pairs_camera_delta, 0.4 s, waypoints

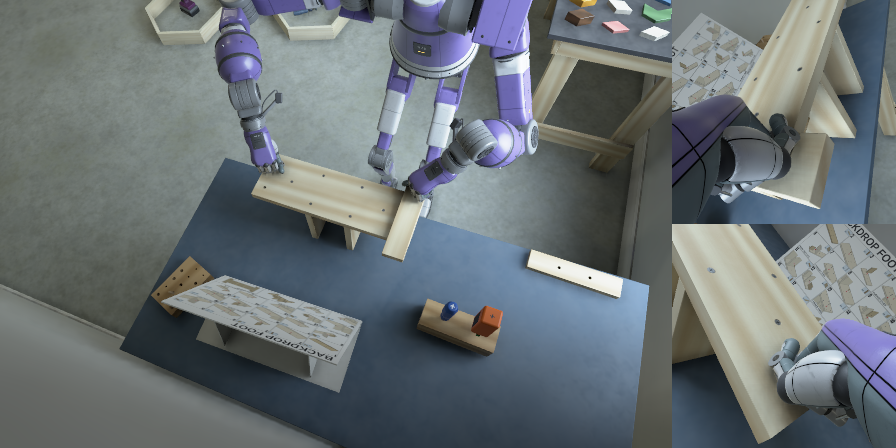R -176 -155 1223, 7 42 91, 23 88 -42, 0, tips 39 82 85, 21 44 64, 6 40 63, -10 38 59. L 221 -80 1135, 7 43 90, 94 -33 9, 0, tips 40 -82 85, 21 -43 64, 6 -40 63, -10 -37 59. Base. Camera 1194, -8 -41 -91

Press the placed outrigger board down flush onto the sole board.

R: position x=+1 y=+5 z=+13 rotation rx=+1.0 ry=+0.0 rz=-0.1 thumb thumb_x=-3 thumb_y=-1 thumb_z=-4 index index_x=+0 index_y=-2 index_z=+0 middle middle_x=+0 middle_y=+0 middle_z=-1 ring ring_x=+0 ring_y=+0 ring_z=+0 | L: position x=+3 y=+8 z=+21 rotation rx=+1.1 ry=+1.3 rz=-0.5 thumb thumb_x=-3 thumb_y=+3 thumb_z=-1 index index_x=+0 index_y=+2 index_z=+0 middle middle_x=+0 middle_y=-1 middle_z=+1 ring ring_x=+0 ring_y=+0 ring_z=+0 | base forward=+0 left=+0 turn_left=+0.0
